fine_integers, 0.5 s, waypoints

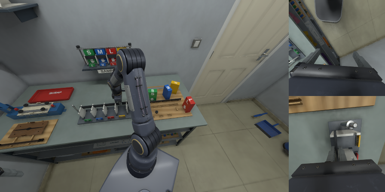R 401 -415 92, 0 0 -100, -57 82 0, 12. L 409 175 302, 0 0 -100, 0 100 0, 110. Base. Head -63 49. Camera 7 -70 737, 29 -59 -75, -89 -45 0
40147,-41451,9172,9299,-30005,-67,1197,40923,17515,30182,1,-31398,-7,11000,0,0,0,-11058,8537

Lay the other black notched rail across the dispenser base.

40072,-41575,10464,9289,-29910,-4,1595,40931,17500,30188,1,-31406,-6,11000,2,-2,-2,-11037,8538
